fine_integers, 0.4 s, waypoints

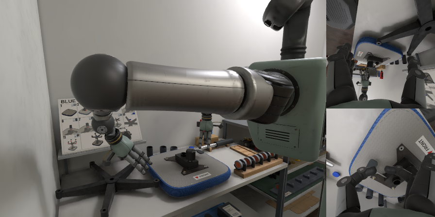R 478 -215 174, 0 1 -100, -42 91 1, 16, tips 0 -18 129, 23 100 132, 0 16 131, -23 101 131. L 523 290 223, 7 -54 -84, 99 13 0, 126, tips 0 76 145, 23 -74 147, 0 -74 147, -23 -74 147. Base. Camera -57 690 568, 69 -70 -17, -71 -70 -2
47770,-21477,17429,6750,-30675,-94,1606,0,-1799,12901,2303,9984,13164,0,1577,13084,-2303,10063,13098,52318,29037,22303,17490,20040,-5258,12610,0,7574,14486,2303,-7404,14655,0,-7404,14655,-2303,-7405,14655,0,0,0

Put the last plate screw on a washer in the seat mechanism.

47723,-35653,13941,2649,-31283,34,1624,0,-1866,12901,2303,10340,12812,0,1526,13076,-2303,10287,12882,52302,28995,22312,17495,20046,-5257,12610,0,7574,14486,2303,-7404,14655,0,-7404,14655,-2303,-7404,14655,4,-2,-1
